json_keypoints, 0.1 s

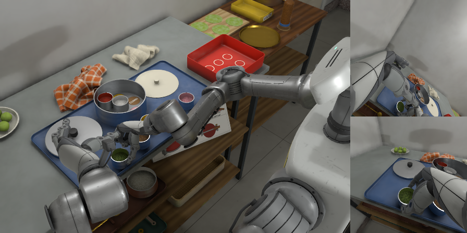R 604 149 47, 9 49 -87, 98 -17 0, 36, tips 13 15 134, 16 87 136, 7 47 80, -11 43 71. L 536 295 325, 39 -87 -30, -91 -41 1, 104, tips 9 10 133, 25 -112 135, 6 -113 135, -11 -113 131. Base. Camera 27 688 966, 41 -59 -70, -82 -57 1
{"right": {"points": [593.5, 90.3, 150.7, 576.9, 153.9, 46.5, 631.8, 144.2, 46.7], "thumb": [12.8, 15.1, 134.0], "index": [16.0, 87.0, 135.7], "middle": [6.8, 47.2, 80.3], "ring": [-10.7, 43.3, 71.0]}, "left": {"points": [489.5, 399.9, 361.0, 479.3, 269.8, 326.4, 592.2, 320.2, 324.5], "thumb": [8.8, 9.9, 133.1], "index": [24.9, -112.5, 134.8], "middle": [6.5, -112.5, 135.3], "ring": [-11.4, -113.2, 131.3]}, "base": [0.0, 0.0, 0.000]}

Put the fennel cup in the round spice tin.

{"right": {"points": [593.5, 90.5, 150.9, 584.8, 152.7, 46.8, 623.7, 145.8, 46.9], "thumb": [13.7, 33.0, 131.5], "index": [18.0, 67.6, 132.7], "middle": [6.8, 47.2, 77.3], "ring": [-10.7, 43.3, 68.9]}, "left": {"points": [489.4, 399.7, 361.2, 479.2, 269.6, 326.4, 592.1, 320.0, 324.7]}}
